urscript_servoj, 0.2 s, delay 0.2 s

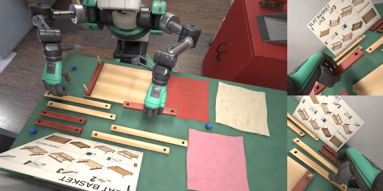R joints 145 39 -96 81 85 -79 45, 699 -175 935, -1 0 -100, 100 -3 -1, 40, tips 15 19 124, 21 74 125, 4 74 126, -12 75 122, -27 77 109. L joints 134 35 -83 63 84 -77 17, 754 202 930, 0 0 -100, -98 20 0, 22, tips 16 -27 124, 20 -65 125, 4 -63 125, -12 -61 121, -27 -61 110. Torso joints 41. Base. Camera 1012 198 1511, -48 -4 -88, -10 99 1
servoj([2.5375, 0.6836, -1.6802, 1.4196, 1.4828, -1.3837, 0.7785]) # right
rq_move(147) # right
set_thumb([0.015, 0.019, 0.124]) # right
set_index([0.021, 0.074, 0.125]) # right
set_middle([0.004, 0.074, 0.126]) # right
set_ring([-0.012, 0.075, 0.122]) # right
set_little([-0.027, 0.077, 0.109]) # right
servoj([2.3413, 0.6082, -1.4482, 1.0957, 1.4742, -1.3391, 0.3054]) # left
rq_move(196) # left
set_thumb([0.016, -0.027, 0.124]) # left
set_index([0.020, -0.065, 0.125]) # left
set_middle([0.004, -0.063, 0.125]) # left
set_ring([-0.012, -0.061, 0.121]) # left
set_little([-0.027, -0.061, 0.110]) # left
set_torso([0.041])
set_base([0.000, 0.000, 0.0000])

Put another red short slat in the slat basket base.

rq_move(148) # right
set_index([0.021, 0.075, 0.125]) # right
set_ring([-0.012, 0.076, 0.122]) # right
set_little([-0.027, 0.078, 0.109]) # right
servoj([2.3437, 0.6645, -1.4079, 1.1365, 1.6007, -1.3563, 0.0820]) # left
rq_move(235) # left
set_thumb([0.016, -0.054, 0.114]) # left
set_index([0.020, -0.049, 0.120]) # left
set_middle([0.004, -0.056, 0.122]) # left
set_ring([-0.012, -0.058, 0.120]) # left
set_little([-0.028, -0.062, 0.110]) # left
